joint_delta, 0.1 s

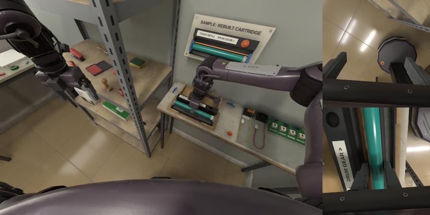R joints 95 33 -112 86 -71 3 82, 535 -185 889, 3 -2 -100, -87 49 -4, 29. L joints -21 131 30 114 -75 35 137, 426 314 1113, 0 0 -100, 0 -100 0, 110. Torso joints 749. Base. Camera 130 1 1451, 59 0 -80, 1 -100 0

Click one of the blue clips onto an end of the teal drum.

R533501487516494521512509 L503500500500497502499500 T498 B500500500
